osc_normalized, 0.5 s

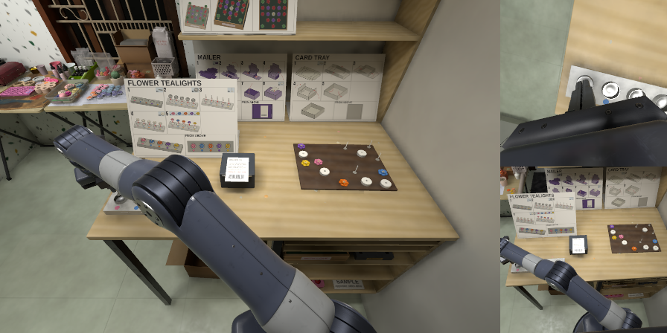R 521 522 79, 22 9 -97, 40 -92 0, 1. Base. Head -6 45. Camera 22 147 632, 70 -7 -71, -10 -99 0

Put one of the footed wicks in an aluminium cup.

[-0.039, -0.005, -0.092, 0.000, 0.000, 0.000, 1.00, 0.000, 0.000, 0.000, 0.000, 0.000]
